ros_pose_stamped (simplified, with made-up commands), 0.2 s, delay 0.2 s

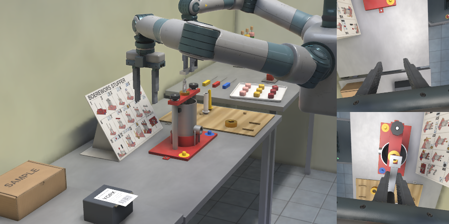R 624 -62 319, 0 -1 -100, 100 -6 1, 18. L 598 370 314, 0 0 -100, -100 3 0, 57. Camera -261 1982 884, 41 -85 -32, -90 -43 0
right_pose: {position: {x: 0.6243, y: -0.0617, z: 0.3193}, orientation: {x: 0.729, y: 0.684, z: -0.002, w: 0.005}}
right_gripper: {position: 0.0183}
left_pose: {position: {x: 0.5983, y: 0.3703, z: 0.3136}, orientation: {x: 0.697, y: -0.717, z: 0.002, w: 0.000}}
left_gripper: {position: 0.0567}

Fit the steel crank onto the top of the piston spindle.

right_pose: {position: {x: 0.6243, y: -0.0609, z: 0.3099}, orientation: {x: 0.719, y: 0.695, z: -0.002, w: 0.003}}
right_gripper: {position: 0.0003}
left_pose: {position: {x: 0.5981, y: 0.3705, z: 0.3135}, orientation: {x: 0.697, y: -0.717, z: 0.002, w: 0.000}}
